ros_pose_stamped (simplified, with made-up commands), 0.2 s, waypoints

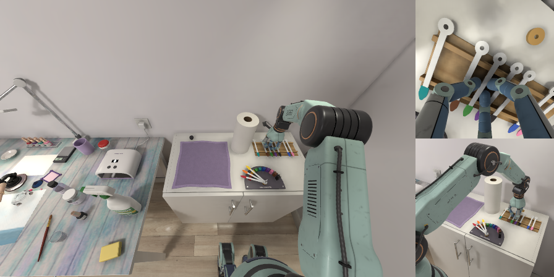R 589 -131 21, 1 -1 -100, 7 -100 1, 12, tips 0 -15 147, 10 6 147, -13 8 147. Base. Camera 51 215 697, 65 4 -76, 6 -100 0
pose: {position: {x: 0.5887, y: -0.1306, z: 0.0206}, orientation: {x: 0.999, y: 0.035, z: 0.004, w: 0.003}}
gripper: {position: 0.0119}
thumb: {thumb_x: 0.0000, thumb_y: -0.0151, thumb_z: 0.1468}
index: {index_x: 0.0096, index_y: 0.0065, index_z: 0.1474}
middle: {middle_x: -0.0130, middle_y: 0.0078, middle_z: 0.1468}
base: {forward: 0.0000, left: 0.0000, turn_left: 0.000}

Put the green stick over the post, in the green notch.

pose: {position: {x: 0.5887, y: -0.1306, z: 0.0205}, orientation: {x: 0.999, y: 0.035, z: 0.004, w: 0.003}}
gripper: {position: 0.0000}
thumb: {thumb_x: 0.0000, thumb_y: -0.0109, thumb_z: 0.1454}
index: {index_x: 0.0090, index_y: 0.0048, index_z: 0.1458}
middle: {middle_x: -0.0093, middle_y: 0.0053, middle_z: 0.1454}
base: {forward: 0.0000, left: -0.0002, turn_left: 0.000}
